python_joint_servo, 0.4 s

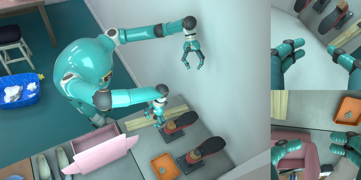R joints 143 51 -114 86 -66 85 -103, 549 -176 986, 1 -28 -96, 92 -38 12, 45, tips 0 -32 130, 12 31 131, -12 31 131. L joints 117 52 -36 69 83 -98 41, 646 135 1205, 44 -37 -82, -89 -4 -46, 40, tips 0 29 145, 12 -28 147, -12 -28 147. Torso joints 406. Base. Camera 633 -692 2001, -21 54 -81, 91 42 5
right.servo_j([2.490, 0.897, -1.997, 1.508, -1.152, 1.492, -1.806])
right.gripper.move(0.045)
right.move_thumb(0.000, -0.032, 0.130)
right.move_index(0.012, 0.031, 0.131)
right.move_middle(-0.012, 0.031, 0.131)
left.servo_j([2.048, 0.916, -0.635, 1.207, 1.443, -1.717, 0.713])
left.gripper.move(0.040)
left.move_thumb(0.000, 0.029, 0.145)
left.move_index(0.012, -0.028, 0.147)
left.move_middle(-0.012, -0.028, 0.147)
torso.move(0.406)
base.move(0.000, 0.000, 0.000)

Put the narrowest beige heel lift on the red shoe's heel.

right.servo_j([2.427, 0.727, -1.945, 1.398, -1.060, 1.398, -1.584])
right.move_middle(-0.012, 0.030, 0.131)
left.servo_j([2.050, 0.916, -0.635, 1.207, 1.443, -1.718, 0.713])
